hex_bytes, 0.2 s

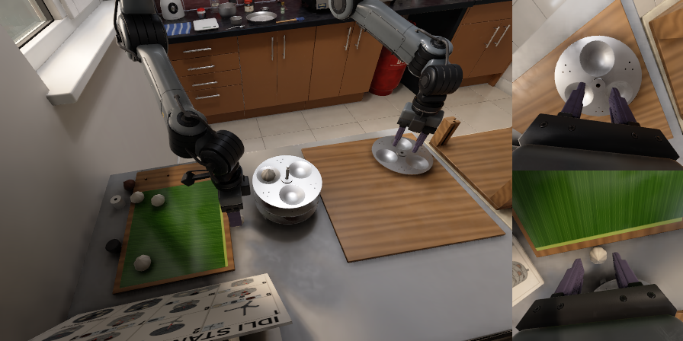R -85 534 350, 0 100 0, -16 0 99, 54. L 433 525 570, 0 100 0, 83 0 -56, 45. Base. Camera 587, -4 74 68, 100 5 0

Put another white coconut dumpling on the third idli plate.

7F880A8678008008006CF80080080080080080084E800800800
